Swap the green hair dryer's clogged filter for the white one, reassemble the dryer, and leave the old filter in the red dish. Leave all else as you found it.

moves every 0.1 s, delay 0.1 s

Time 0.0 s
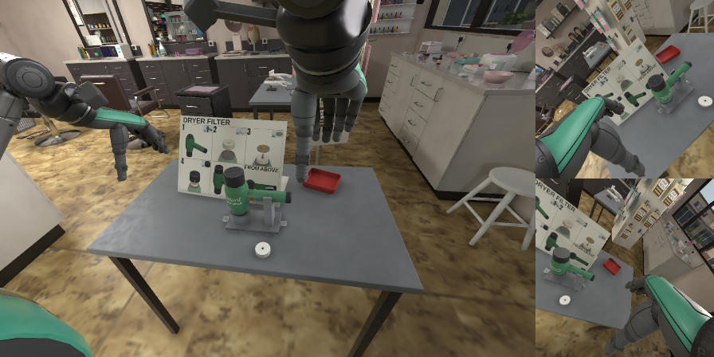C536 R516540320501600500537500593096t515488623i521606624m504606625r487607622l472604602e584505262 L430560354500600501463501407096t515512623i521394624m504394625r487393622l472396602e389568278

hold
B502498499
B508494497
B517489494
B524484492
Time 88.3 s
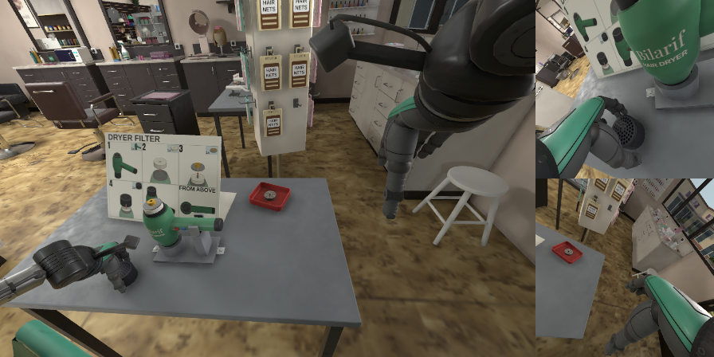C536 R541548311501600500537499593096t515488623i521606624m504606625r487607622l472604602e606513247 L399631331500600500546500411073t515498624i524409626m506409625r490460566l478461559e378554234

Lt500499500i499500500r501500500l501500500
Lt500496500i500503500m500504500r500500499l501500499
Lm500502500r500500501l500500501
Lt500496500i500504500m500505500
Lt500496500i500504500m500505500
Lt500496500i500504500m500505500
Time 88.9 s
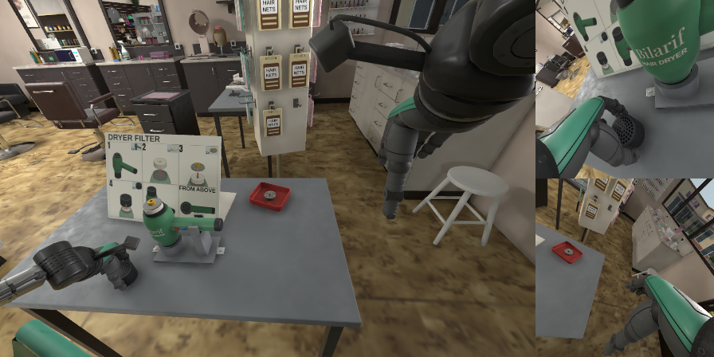C536 R541548311501600500537500593096t515488623i521606624m504606625r487607622l472604602e606513247 L399631331500600500546500411063t515491625i524413626m506413625r490460566l479461559e378554234

Lt500496500i500505500m500505500
Lt500497500i500505500m500505500
Lt500501500i500505500m500505500
Lt500496500i500502500m500502500
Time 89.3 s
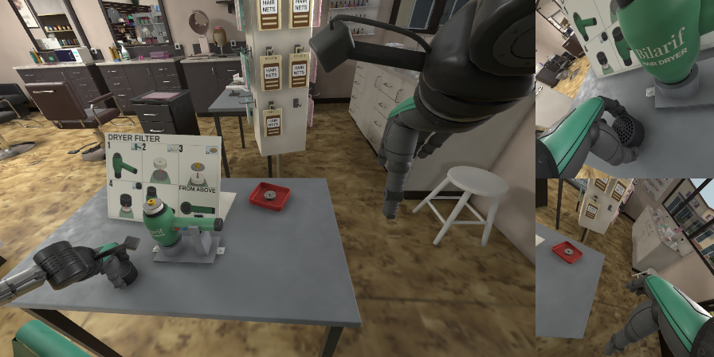C536 R541548311501600500537500593096t515488623i521606624m504606625r487607622l472604602e606513247 L399631331500600500546500411054t515488625i524418626m506419626r490460566l479461560e378554234

Lt501483498i499506499m500506498r500500498l500499498
Lt502471495i499510499m500510497r500500497l501500497
L500498500t502470493i499513498m500513496l501500497
L500491500t502470493i499516498m500515496r500500497l501499497
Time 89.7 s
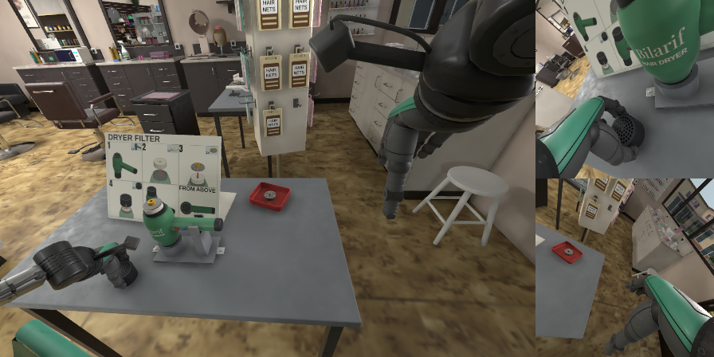C536 R541548311501600500537500593096t515488623i521606624m504606625r487607622l472604602e606513247 L399631331500600500546500411051t515486625i524419625m506420625r490460564l479461558e378554234

L500482501m500516496r500500497l501500497
L502474502500499500500l500500498
L503468503500497500500r500500497l500500498e500499495
L506461505500495500500e500502500
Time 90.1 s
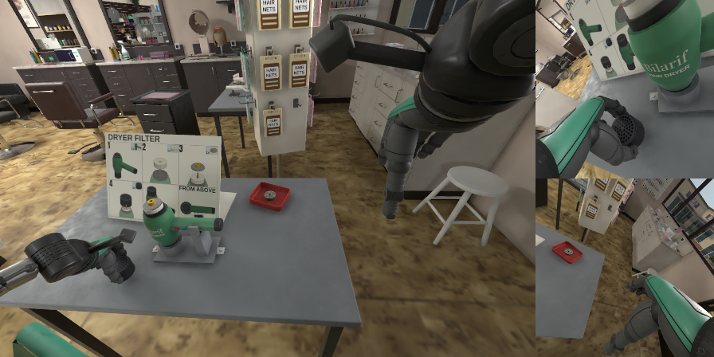C536 R541548311501600500537500593096t515488623i521606624m504606625r487607622l472604602e606513247 L399624331500600500546500411050t515485624i524419625m506420625r490460561l479461555e378552233

L508454507500493500500r500499497l500499498e499502508
L509450508500492500500
L510449508500492500500
L510448508499492500500r500499498l500499499e496498523
